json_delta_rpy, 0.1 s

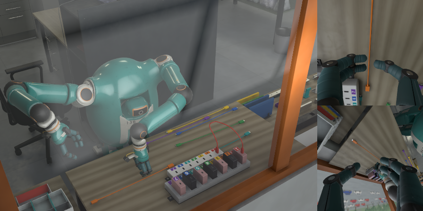R 369 -407 260, 9 41 -91, -75 63 21, 46, tips 0 -32 146, 12 31 146, -12 31 146. L 433 -147 49, 0 1 -100, -100 0 0, 14, tips 0 16 129, 12 -14 131, -12 -15 131. Base. Camera 1543 -698 1233, -72 42 -55, 53 85 -4

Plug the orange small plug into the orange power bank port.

{"left": {"position": {"x": 0.1, "y": 0.0, "z": -2.2}}}
